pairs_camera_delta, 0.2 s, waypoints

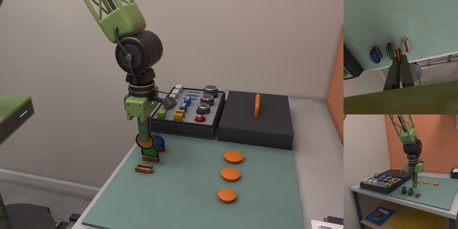R -70 71 807, 2 90 44, -27 43 -86, 7. Base. Camera 1332, -1 -90 -44

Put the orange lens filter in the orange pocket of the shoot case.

position x=+16 y=-42 z=+29 rotation rx=+0.1 ry=-0.1 rz=+0.1 grip=-7 | base forward=+0 left=+0 turn_left=+0.0
